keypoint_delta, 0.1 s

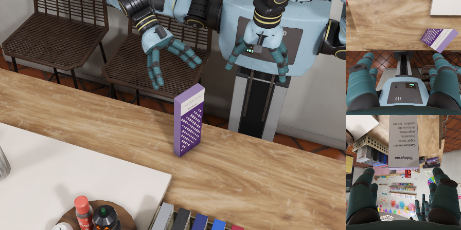R 11 767 838, 52 58 -63, 77 0 64, 112, tips 19 -66 131, 19 66 131, -19 66 131, -19 -66 131. L 207 680 764, 0 100 0, -94 0 34, 112, tips 19 66 131, 19 -66 131, -19 -66 131, -19 66 131. Camera 2049, 0 75 66, 100 0 0

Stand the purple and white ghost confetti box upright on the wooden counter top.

R498487503501500499501500500t500500500i500501500m500500500r500499500 L500500500
